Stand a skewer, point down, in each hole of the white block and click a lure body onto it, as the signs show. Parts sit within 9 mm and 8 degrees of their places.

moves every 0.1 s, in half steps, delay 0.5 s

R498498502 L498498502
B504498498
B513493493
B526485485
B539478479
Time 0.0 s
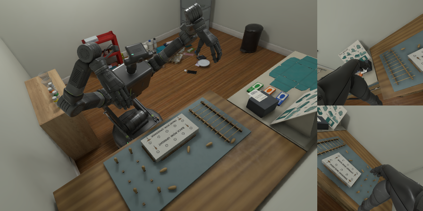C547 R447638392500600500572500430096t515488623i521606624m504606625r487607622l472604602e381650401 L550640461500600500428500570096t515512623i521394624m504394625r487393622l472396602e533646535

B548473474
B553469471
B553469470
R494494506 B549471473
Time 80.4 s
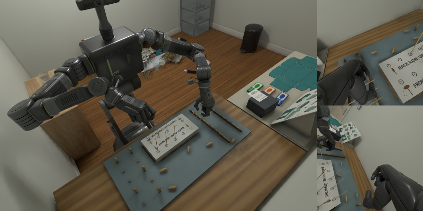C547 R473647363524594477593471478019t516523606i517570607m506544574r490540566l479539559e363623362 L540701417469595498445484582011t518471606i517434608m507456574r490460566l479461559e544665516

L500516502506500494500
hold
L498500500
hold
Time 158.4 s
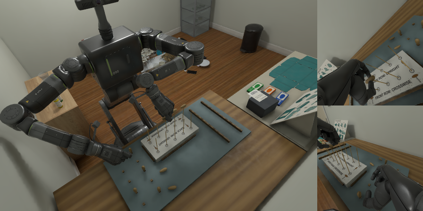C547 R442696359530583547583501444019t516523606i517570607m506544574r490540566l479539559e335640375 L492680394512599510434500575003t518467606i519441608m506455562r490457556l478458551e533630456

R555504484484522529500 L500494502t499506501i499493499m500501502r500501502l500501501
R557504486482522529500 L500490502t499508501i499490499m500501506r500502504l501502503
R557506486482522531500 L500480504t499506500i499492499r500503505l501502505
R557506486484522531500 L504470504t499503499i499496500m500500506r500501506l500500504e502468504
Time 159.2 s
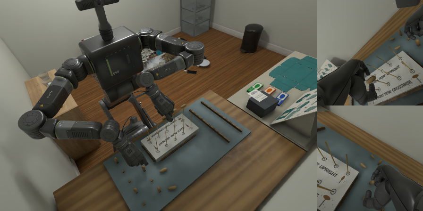C547 R463700352503597524560517422019t516523606i517570607m506544574r490540566l479539559e368638361 L492678394512599510434500575018t517477607i518430608m506456567r490459560l479460554e533629456

R557508484484522531500 L580496496482528525500m500500501
R551514486484520529500 L578500496482530525500
R537522489488514521500 L580498494482530523500l500500501
R520532495493508511500 L578500494482530523500
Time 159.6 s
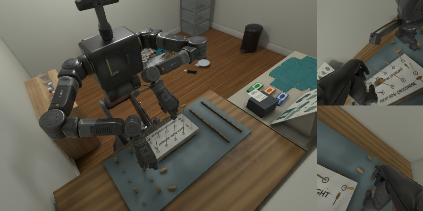C547 R473702347485598515544520412019t516523606i517570607m506544574r490540566l479539559e391637361 L500674393504600504442499582019t517477606i517429608m506456573r490460565l478460557e541627467

R506530496496504504500 L572502493482528525500
R502518500 L568508493482528525500
R500506500 L564516493482530523500
R498500500500500500500 L560526494482530523500
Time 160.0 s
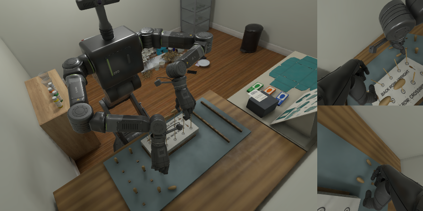C547 R484705344467594509527518406019t516523606i517570607m506544574r490540566l479539559e414637367 L516674391486599493460501592019t517477606i517429608m506456574r490459566l479461559e550633487

L552536494482530523500
L544542495482530523500
L540546495482530523500
L536546495482528523500
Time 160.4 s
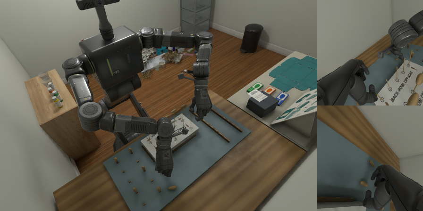C547 R485709344466594508525518405019t516523606i517570607m506544574r490540566l479539559e418640369 L530676389467593487479507598019t517477606i517429608m506456574r490459566l479461559e551639497

L528540496485524519500
L520530497489518513500
L512518499493512509500
L506508500496506504500
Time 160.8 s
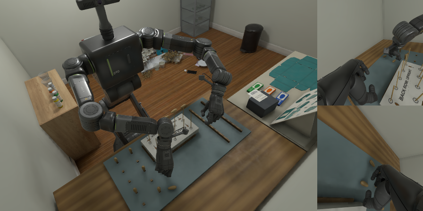C547 R485709344465593508525518405019t516523606i517570607m506544574r490540566l479539559e418640369 L540684388449584484497517599019t517477606i517429608m506456574r490459566l479461559e549650495

hold
hold
L496498502500500500500
hold
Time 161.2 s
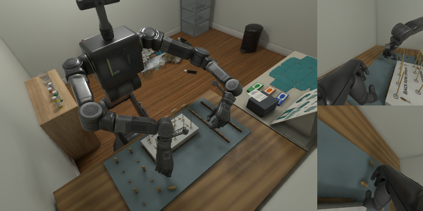C547 R485709344465593508525518405019t516523606i517570607m506544574r490540566l479539559e418639369 L544691387438577485508525596019t517477606i517429608m506456574r490459566l479461559e544658487

L498498500
hold
hold
hold
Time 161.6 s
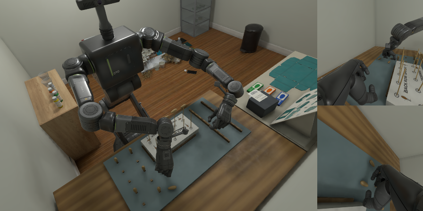C547 R485709344465593508525518405019t516523606i517570607m506544574r490540566l479539559e418639369 L545691387437576485508526596019t517477606i517429608m506456574r490459566l479461559e544658486

hold
R496498498 L494496500
hold
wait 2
R496516500500498500500t500502500i500498500
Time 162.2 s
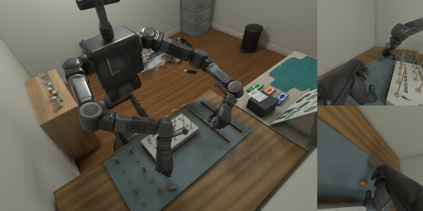C547 R485709344465593508525518405019t516523606i517570607m506544574r490540566l479539559e418639369 L545692387437576485508526596019t517477606i517429608m506456574r490459566l479461559e544658485

R496532500500494500500t501505500i501496500
R496540500i500496500
R498532500t500502499i500497499
R498518500t501509497i502491496m500500497r500501498l500500498
Rt500501500i500499500m500500501r500500501l500499500
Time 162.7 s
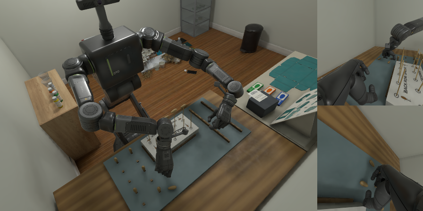C547 R485709343465593508525518405019t516523606i517570607m506544574r490540566l479539559e418640369 L544691387437576485508526596019t517477606i517429608m506456574r490459566l479461559e544658486

Rt501503499i501495499m500500499r500500499l500500499
Rt500496502i499504502m500500502r500500501l500500501
hold
Rt500503502i500497502m500500501
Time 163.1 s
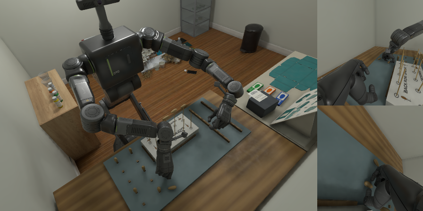C547 R484717343465593507528518406012t517528606i517566607m506544574r490540566l479539559e418643370 L544691387437576485508526596019t517477606i517429608m506456574r490459566l479461559e544658486

Ri500496501
Ri500495500
Rt500503500i501495500
Rt500499499i500499499
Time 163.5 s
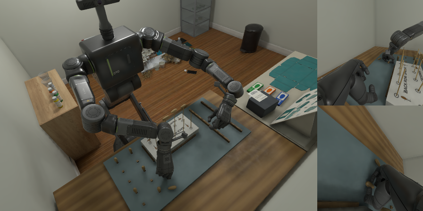C547 R484717343465593507528518406009t518530605i518563607m506543574r490540565l478539559e418644370 L544691387437576485508526596019t517477606i517429608m506456574r490459566l479461559e544658486

Rt500501498i501497498m500500498r500500499l501500499
Rt501504497i501495497m500500497r500500497l501500497
Rt501505497m500500497
R498494500t501506498i501494498m500500497r500500497
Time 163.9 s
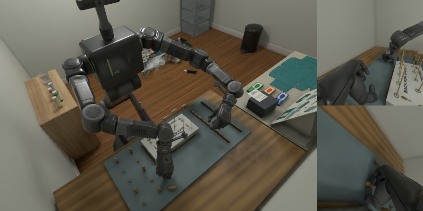C547 R484717343465593507528518406004t518533607i518560608m506543574r490540566l478539559e418643370 L544691387437576485508526596019t517477606i517429608m506456574r490459566l479461559e544658486

R498486500t500506498m500500497r500500497l501500498
R498468500m500500497l501501498
R496446502500498498500t500507497i501494497m500500497r500500497l500500498
R496422502500496500500m500500497l500500498
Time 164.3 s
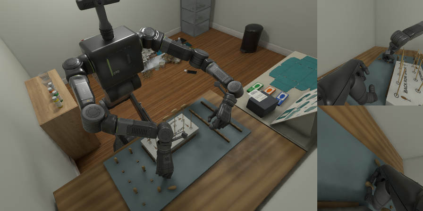C547 R484717343465593507528518406003t518533606i519559607m506543572r490540564l479539557e418643370 L544691387437576485508526596019t517477606i517429608m506456574r490459566l479461559e544658486

R498404500500492500500m500500497r500501497l500500498
R496392504500490500500
R493390511500490500500m500500497r500501498l500501498
R486394527500486500500
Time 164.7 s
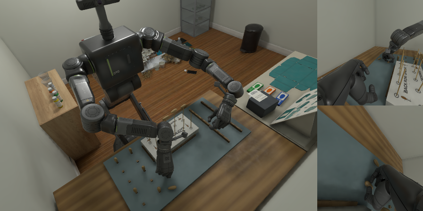C547 R485713343465593507528518406003t518533606i519558608m506543568r490540561l479540555e417640369 L544691387437576485508526596019t517477606i517429608m506456574r490459566l479461559e544658486

R473408548500484500500
R463428571500480500500m500502499r499501499l500501499
R456450587500480500500
R453468596502480502500
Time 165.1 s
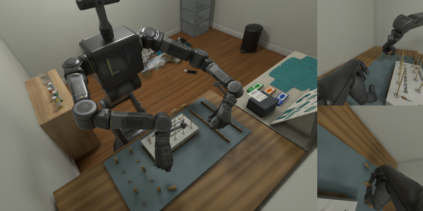C547 R484694344465594505533517407003t518533607i519558608m506544565r490541558l479540553e413629366 L544691387437576485508526596019t517477606i517429608m506456574r490459566l479461559e544658486

R451476598502480502500r500501499
R458486585502482502500
R470500560500488500500
R482508533502494500500
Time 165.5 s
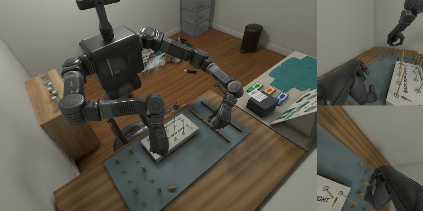C547 R479677354465594500544516412004t518533607i519558608m506545563r490542557l478541551e405621364 L544691387437576485508526596019t517477606i517429608m506456574r490459566l479461559e544658486

R489508517
R495504508
hold
hold
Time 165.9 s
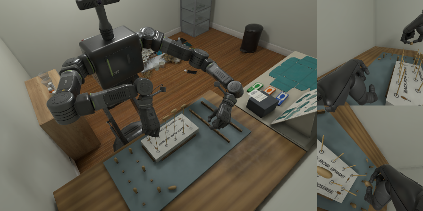C547 R471673372465594496555517418004t518533607i519558608m506545563r490542556l478542551e401618363 L544691387437576485508526596019t517477606i517429608m506456574r490459566l479461559e544658485

hold
R492506507
R487512513
R489512511
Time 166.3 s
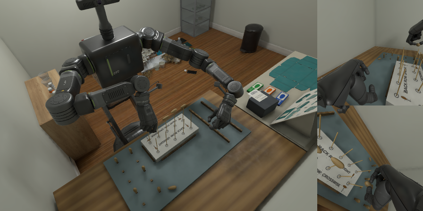C547 R469675375465594496557517419004t518533607i519558608m506545563r490543556l478542551e400619363 L544691387437576485508526596019t517477606i517429608m506456574r490459566l479461559e544658485

R494508504
R498508502
R498508500
R496506500
R496506500
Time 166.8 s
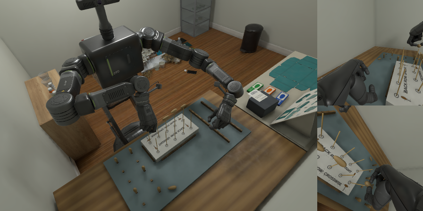C547 R468676377465594496557518419004t518533607i519558608m506545563r490543556l478542551e400620363 L544691387437576485508526596019t517477606i517429608m506456574r490459566l479461559e544658485

R498504502
R500502504
hold
hold
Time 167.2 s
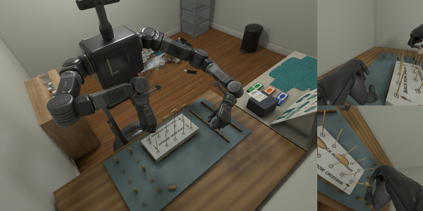C547 R468678377465594496557518419004t518533607i519558608m506545563r490543556l478542551e400621363 L544691387437576485508526596019t517477606i517429608m506456574r490459566l479461559e544658485

R498498500
Rt501506497
hold
Rt501503499i500497499
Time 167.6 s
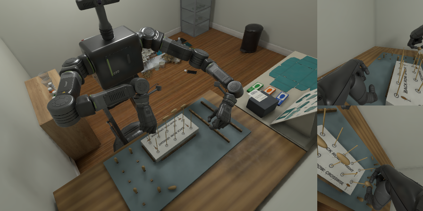C547 R468679377465594496557518419004t518533607i519558608m506545563r490543556l478542551e401621363 L544691387437576485508526596019t517477606i517429608m506456574r490459566l479461559e544658485

R498496500t499500500i500500501
Rt500499500i500501500
Rt500498500i500502500
Rt500497500i500504499m500500501r500500501
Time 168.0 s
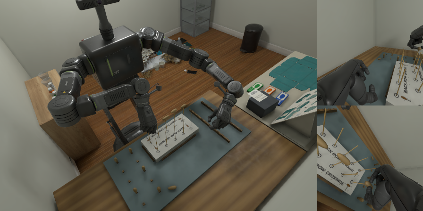C547 R468679377465594496557518419004t518533607i519558608m506545563r490543556l478542551e401621363 L544691387437576485508526596019t517477606i517429608m506456574r490459566l479461559e544658485

Rt499492500i499509499m500499505r500497503l500499501
R496496500t499491501i498510499m500499506r500498506l501498505
R496494500t499494501m500500506r500499504l500499504
R498486502t500498499m500500506r500500506l501499506
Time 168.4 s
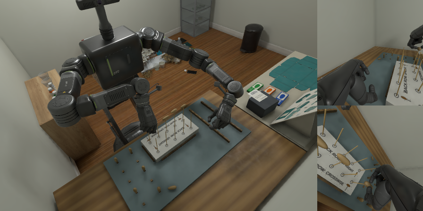C547 R468679377465594496557518419005t518532606i519559608m506545563r490543556l478542551e401621363 L544691387437576485508526596019t517477606i517429608m506456574r490459566l479461559e544658485

R498474502t500500499m500499505r500501504
R507468483498502498500m500499504l501499504
R520472450498508494500r500500502l500500502
R536484419495512490500
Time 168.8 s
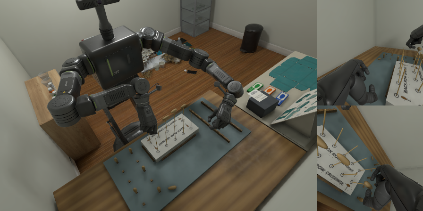C547 R468679377465594496557518419019t517523607i517569607m506545569r490540561l478540554e400621363 L544691387437576485508526596019t517477606i517429608m506456574r490459566l479461559e544658485

R545496400495516488500
R546510396495516488500
R546524396495516486500
R543542401495516486500
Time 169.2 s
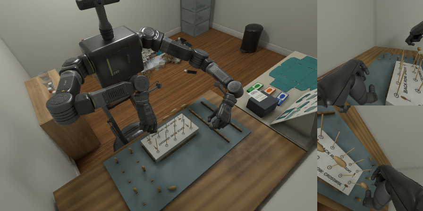C547 R470674373466594496555516418019t517523606i517570607m506544574r490541565l479539559e400619363 L544691387437576485508526596019t517477606i517429608m506456574r490459566l479461559e544658485

R539562409495514488500
R538574415493514490500
R536582421493512490500
R535586425495512488500
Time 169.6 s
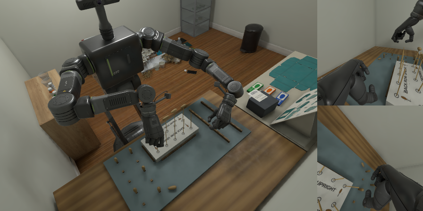C547 R480675353473596497547510412019t517523606i517570607m506544574r490540566l479539559e403621363 L544691387437576485508526596019t517477606i517429608m506456574r490459566l479461559e544658485

R533588427495512488500
R526580442495508490500
R515566465496504494500
R507548485
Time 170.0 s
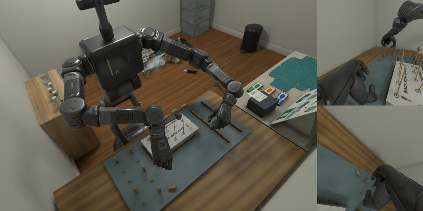C547 R488689335479598496538504408019t517523606i517570607m506544574r490540566l479539559e410630365 L544691387437576485508526596019t517477606i517429608m506456574r490459566l479461559e544658486

R502530496 L496496500
R498514498500502498500
R498504500
hold
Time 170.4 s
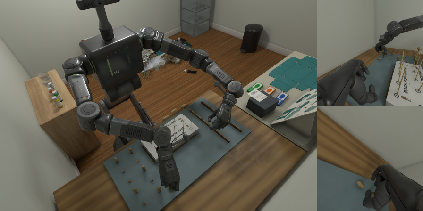C547 R494705323484599495532501405019t517523606i517570607m506544574r490540566l479539559e418640369 L544691387437576485508526596019t517477606i517429608m506456574r490459566l479461559e544658486

hold
hold
R496516500500496500500t500505500i500495500
R496532498500492500500t500502500i500498500m500500499
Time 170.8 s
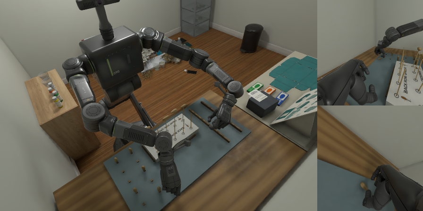C547 R495710322485599495531500405019t517523606i517570607m506544574r490540566l479539559e419642370 L544691387437576485508526596019t517477606i517429608m506456574r490459566l479461559e544658486

R496540498m499500500
R498530500t500499500i500499500m500500501
R498518500t500501499i501497499m500500499r500500499l500500499
Rt500501500i500500501m501500500r500500501l501500500
Rt500502500i500498500m500500499r500499500
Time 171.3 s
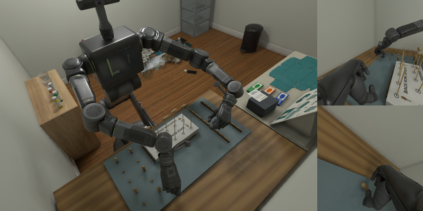C547 R494713322485599495534500406015t517526606i517568607m506544574r490540566l479539559e419644371 L544691387437576485508526596019t517477606i517429608m506456574r490459566l479461559e544658486

Ri500499501m500500501r500500501l500500501
Ri500498499
Rt500501500i500498500
Rt500504500i500495500
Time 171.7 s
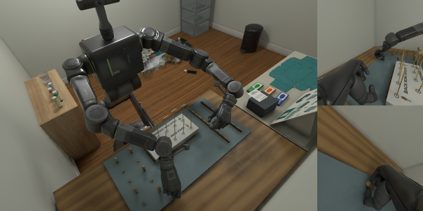C547 R495718322485599495535500406014t517527606i518566607m506544573r490540565l479539559e420646372 L544691387437576485508526596019t517477606i517429608m506456574r490459566l479461559e544658486

hold
Rt500504500i500495500
Ri500495500
Rt500502500i500495500
Rt500498499i500499499
Rt501501499i501498498m500500499r500500498l501500499
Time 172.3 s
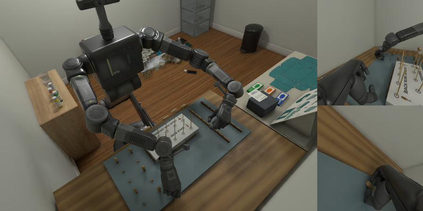C547 R495718322485599495535500406007t517531606i518562608m506543574r490540566l478539560e420646372 L544691387437576485508526596019t517477606i517429608m506456574r490459566l479461559e544658486

Rt501504498i501496497m500500497r500500497l501500497
Rt501506498r500500497
R496492502t501506498i501494498m500500497r500500497l501500497
R496484502m500500497r500500497l501500498
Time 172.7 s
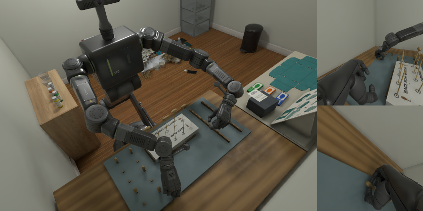C547 R495718322485599495535500406005t517531606i518559608m506543574r490540566l478539560e420646372 L544691387437576485508526596019t517477606i517429608m506456574r490459566l479461559e544658486

R496468506500498500500m500500497r500500497l500500498
R493450519500496500500t500506497m500500497r500500497l500500498
R489430537500494500500m500500497r500500497l500500498
R484416555500492500500
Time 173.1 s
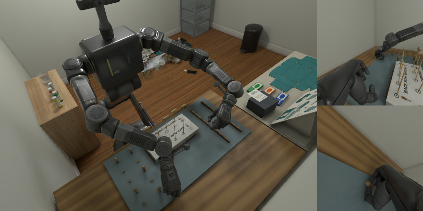C547 R495718322485599495535500406004t518533606i519559608m506544571r490540563l479539557e420646372 L544691387437576485508526596019t517477606i517429608m506456574r490459566l479461559e544658486

R481408568500490500500i501493497m500500497r500501498l500501498e456456475
R479406572500490500500
R479406572502490500500
R481404574502490500500m500501498r499501499l500501499
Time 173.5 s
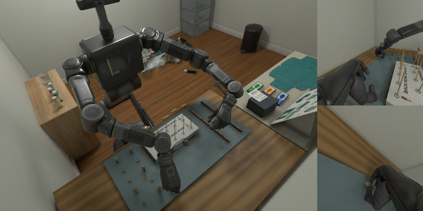C547 R494709325485599494537500407003t518533606i519558608m506544567r490540559l479539554e416641368 L544691387437576485508526596019t517477606i517429608m506456574r490459566l479461559e544658486

R480412580502490502500
R478424588500488502500
R475440598500486502500r500501499l500501499
R472460606502484500500
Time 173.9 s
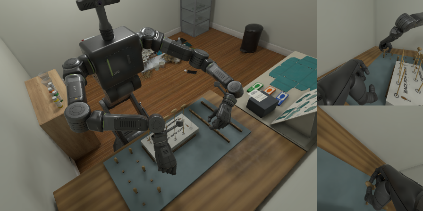C547 R490691339486599492543499410003t517533607i519558608m506544564r490541558l479540552e407631364 L544691387437576485508526596019t517477606i517429608m506456574r490459566l479461559e544658486

R470478613502484500500
R470490615502484500500
R475500600502486502500
R483510569502490502500
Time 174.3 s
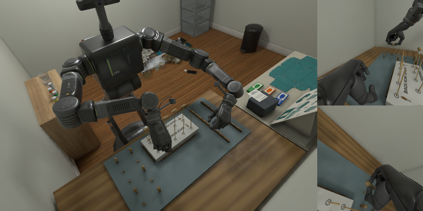C547 R486675356487599491551499414004t517533607i519558608m506545563r490542557l478542551e403623363 L544691387437576485508526596019t517477606i517429608m506456574r490459566l479461559e544658486

R489514541502494502500
R494512521
R495504510
R496500504
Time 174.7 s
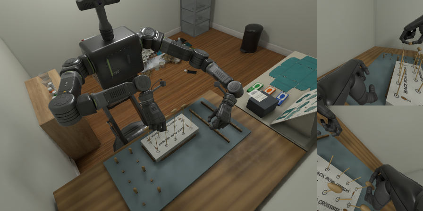C547 R481673377488599490560499420004t517533607i519558608m506545563r490542556l478542551e403620363 L544691387437576485508526596019t517477606i517429608m506456574r490459566l479461559e544658485

hold
hold
R496508506500496500500
R495516512500494500500
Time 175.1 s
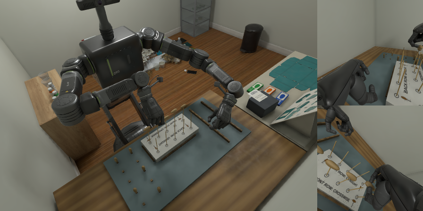C547 R480675383487599490562500421004t517533607i519558608m506545563r490542556l478542551e404621364 L544691387437576485508526596019t517477606i517429608m506456574r490459566l479461559e544658485

R495518510
R498510504
R498508500
R498506500
R496506500
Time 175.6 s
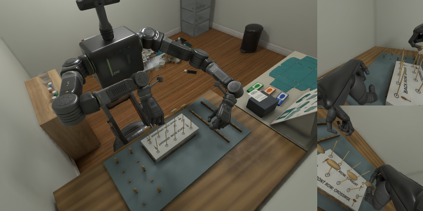C547 R480676384487599490563500422004t517533607i519558608m506545563r490542556l478542551e404622363 L544691387437576485508526596019t517477606i517429608m506456574r490459566l479461559e544658485

R498506500
R500504502
R502502504
hold
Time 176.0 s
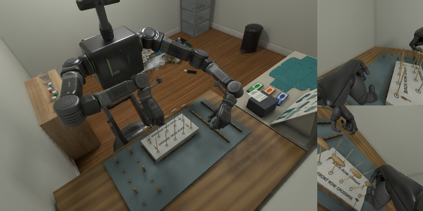C547 R480679385487599490564500423004t517533607i519558608m506545563r490542556l478542551e405623363 L544691387437576485508526596019t517477606i517429608m506456574r490459566l479461559e544658485

hold
hold
hold
Lt513493503i500493503m500500505r500501501
